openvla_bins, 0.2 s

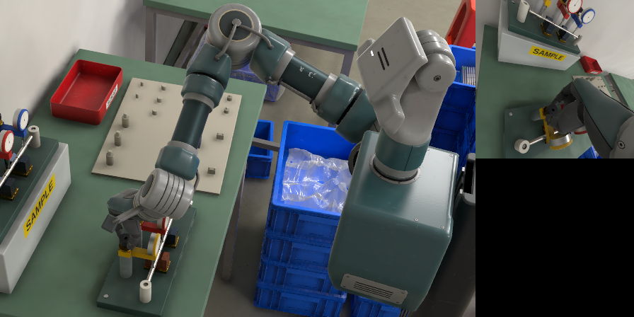R -215 152 1381, -9 74 66, -65 -55 53, 11, tips 16 29 124, 15 65 125, 6 45 62, -11 43 56, -22 41 51. Base. Camera 1183, 10 -74 -67

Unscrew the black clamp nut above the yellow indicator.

128 128 128 136 66 71 0 128 128 128 128 128 128 128 128 128 128 128 128 128 128 128 128 128 128
